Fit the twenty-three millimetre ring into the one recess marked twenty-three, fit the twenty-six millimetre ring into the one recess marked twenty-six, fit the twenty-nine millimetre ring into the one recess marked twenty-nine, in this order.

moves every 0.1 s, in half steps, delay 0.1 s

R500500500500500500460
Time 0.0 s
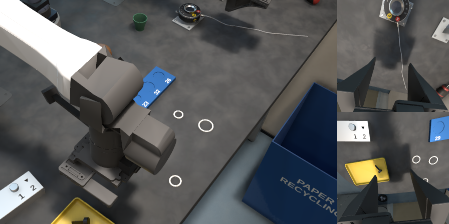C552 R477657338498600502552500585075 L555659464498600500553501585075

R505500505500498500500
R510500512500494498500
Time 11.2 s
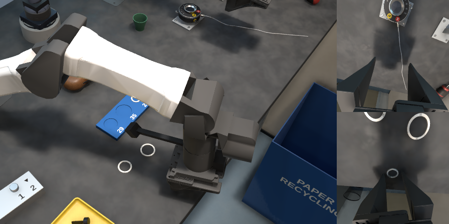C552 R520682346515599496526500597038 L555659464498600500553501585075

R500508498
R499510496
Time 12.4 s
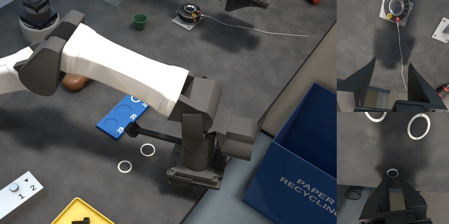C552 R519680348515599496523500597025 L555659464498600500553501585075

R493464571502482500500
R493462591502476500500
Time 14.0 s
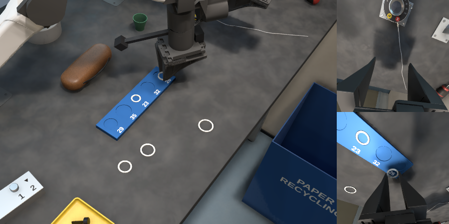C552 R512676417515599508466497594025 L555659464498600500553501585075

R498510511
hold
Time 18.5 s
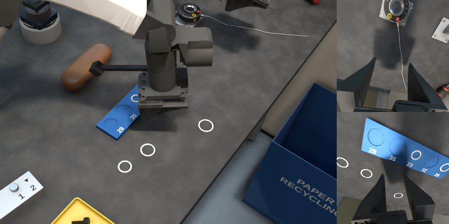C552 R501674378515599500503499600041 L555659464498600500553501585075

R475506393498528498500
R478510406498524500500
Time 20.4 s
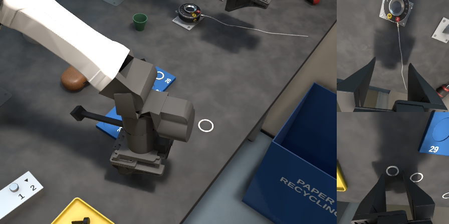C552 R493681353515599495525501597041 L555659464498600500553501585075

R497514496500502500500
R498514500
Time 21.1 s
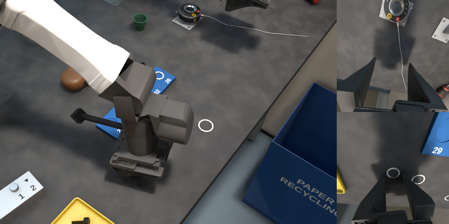C552 R494682353516599495526501597028 L555659464498600500553501585075

hold
hold
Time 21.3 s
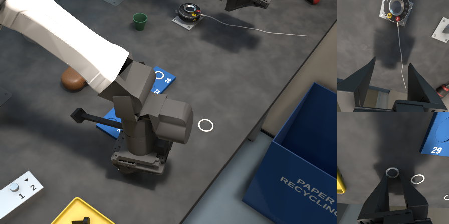C552 R493682353516599495526501597028 L555659464498600500553501585075

R496502499
R496488503
R493472516500494502500
R490452531500488500500
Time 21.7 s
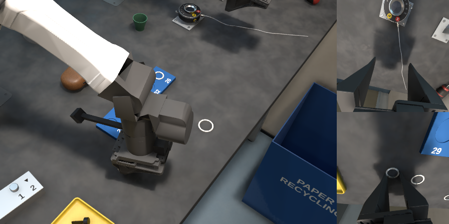C552 R493681354514599496525500597028 L555659464498600500553501585075

R488448555502480498500
R482458577503474495500
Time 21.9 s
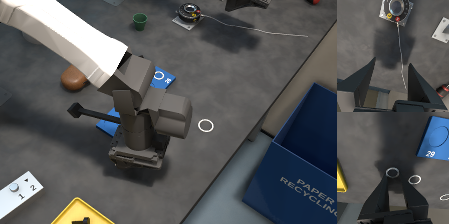C552 R491676359514599497519500598028 L555659464498600500553501585075

R475482582504472497500
R470502577504474499500
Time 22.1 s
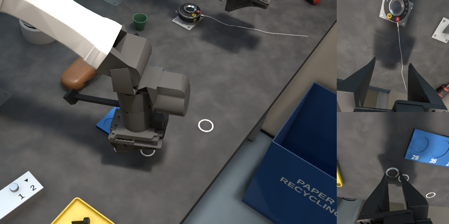C552 R490673366516599499511499599028 L555659464498600500553501585075

R476514557502482500500
R484516542502488500500
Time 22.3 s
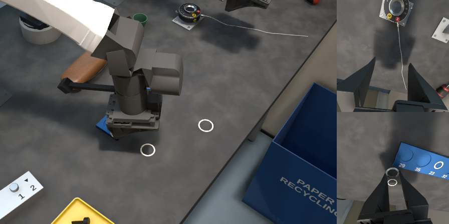C552 R487674373516599502503497600028 L555659464498600500553501585075

R491514526502492498500
R495510515
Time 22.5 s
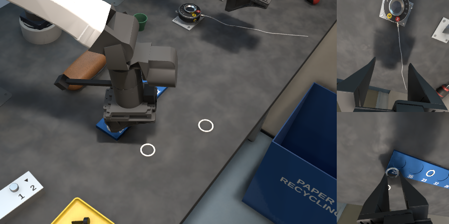C552 R486676377516599503499497600028 L555659464498600500553501585075

R495506507500498500500
R499504504500498500500
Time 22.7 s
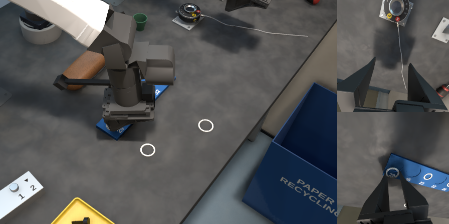C552 R486677378516599503499497600028 L555659464498600500553501585075

hold
hold
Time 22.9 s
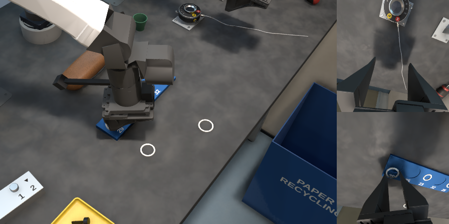C552 R486677378516599503498497600028 L555659464498600500553501585075

hold
R495504505
R491508508498500500500
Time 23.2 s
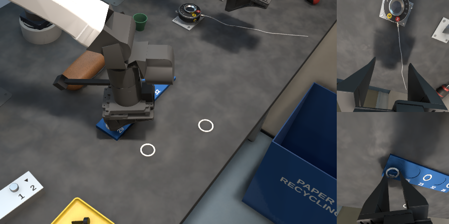C552 R485678378516599503498497600028 L555659464498600500553501585075

R491508508
R495504507
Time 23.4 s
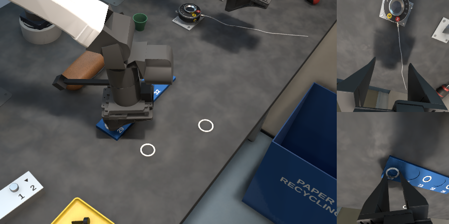C552 R484679379515599503498498600028 L555659464498600500553501585075

R499502504
R498502502
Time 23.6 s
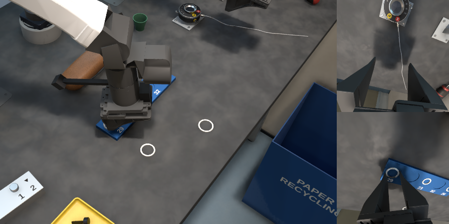C552 R484679379515599503498497600028 L555659464498600500553501585075

hold
hold
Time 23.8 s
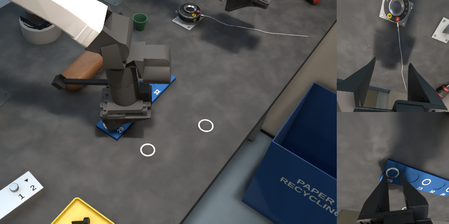C552 R484679379515599503498497600028 L555659464498600500553501585075

hold
R500498502500500498504
hold
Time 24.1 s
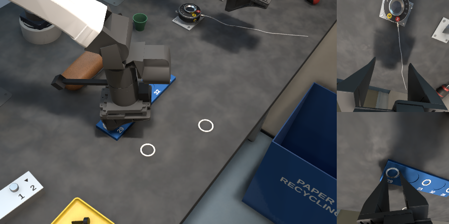C552 R484679380515599503498497600032 L555659464498600500553501585075

R500498502
R501498506
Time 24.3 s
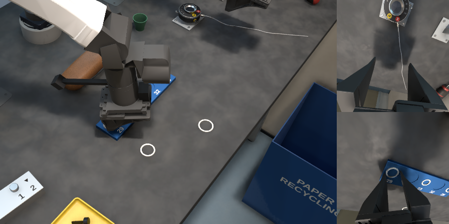C552 R484679380516599503498497600032 L555659464498600500553501585075

R500500508
R500498510
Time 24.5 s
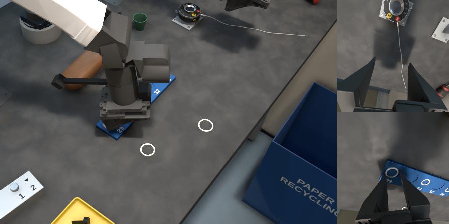C552 R484679381516599503498497600032 L555659464498600500553501585075

hold
hold
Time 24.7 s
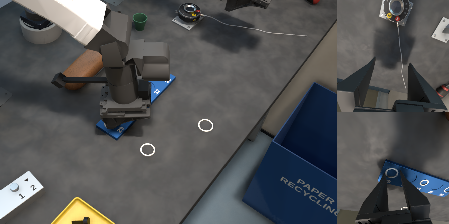C552 R484679381516599502498498600032 L555659464498600500553501585075

R501500504500500498507
hold
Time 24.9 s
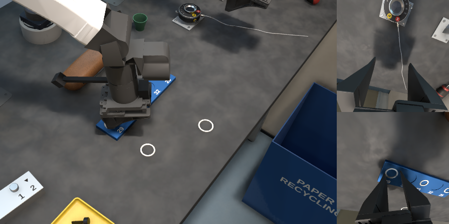C552 R484679381516599502498498600032 L555659464498600500553501585075

hold
hold
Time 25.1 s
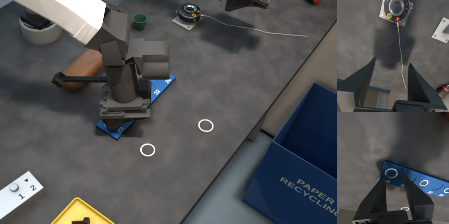C552 R484679381516599502498498600039 L555659464498600500553501585075

hold
hold
R498486502500500500508
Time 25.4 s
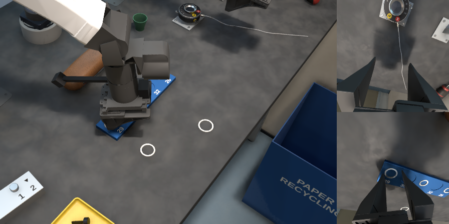C552 R484679381516599502498498600039 L555659464498600500553501585075

R498470498
R496452491500506498500
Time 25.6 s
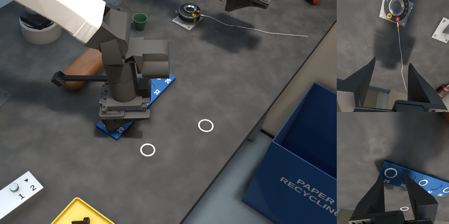C552 R483677381515599502499498600047 L555659464498600500553501585075

R493436483499510496500
R481424467499520494500
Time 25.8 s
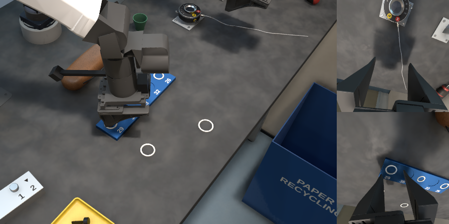C552 R483672380516599501501498600047 L555659464498600500553501585075

R473420452498528492500
R465430444497532493500
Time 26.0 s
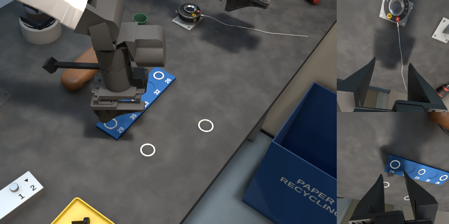C552 R479662374519598499513499599047 L555659464498600500553501585075

R460442440497532493500
R460458442497528493500
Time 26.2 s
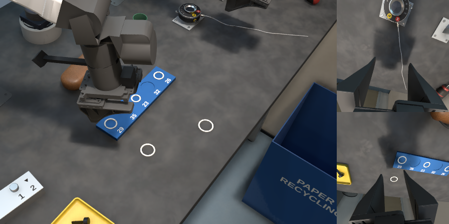C552 R475657368521598495523500597047 L555659464498600500553501585075

R463472446499522494500
R469486457499516496500
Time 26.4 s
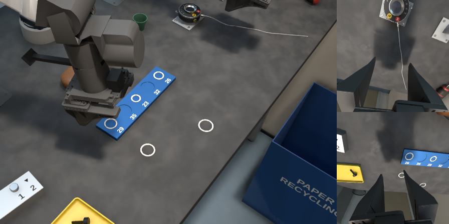C552 R473655364523597493529500596047 L555659464498600500553501585075

R475492466500510498500
R482496479
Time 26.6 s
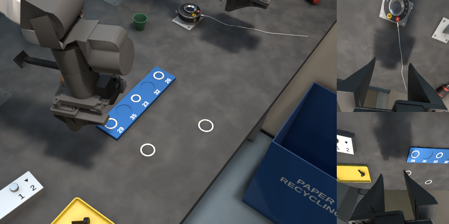C552 R470654360523597492532500595047 L555659464498600500553501585075

R490498488500502500500
R495500493
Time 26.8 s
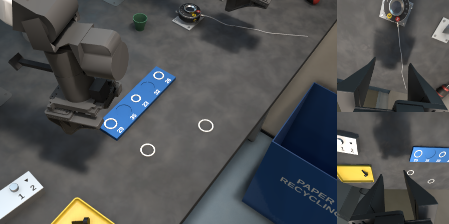C552 R469654359523597492533500594047 L555659464498600500553501585075

hold
hold
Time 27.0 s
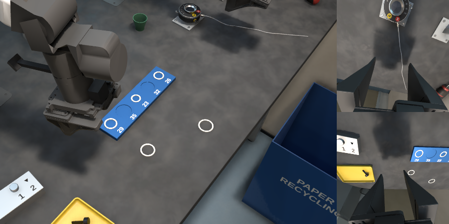C552 R469654358523597492533500594047 L555659464498600500553501585075

hold
hold
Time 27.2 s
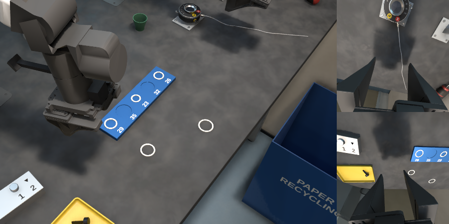C552 R469654359523597492533500594047 L555659464498600500553501585075

hold
hold
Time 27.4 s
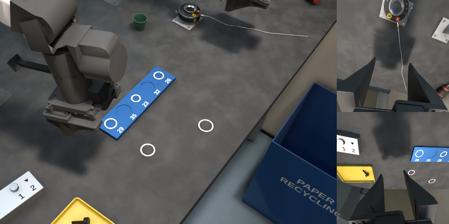C552 R469654359523597492533500594047 L555659464498600500553501585075

hold
hold
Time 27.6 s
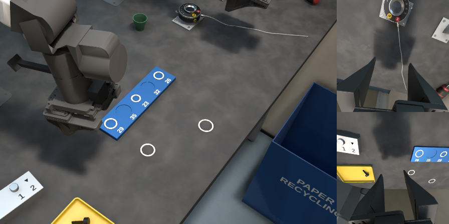C552 R469654359523597492533500594047 L555659464498600500553501585075

hold
hold
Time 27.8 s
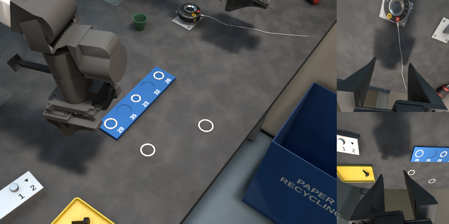C552 R469654359523597492533500594047 L555659464498600500553501585075

done
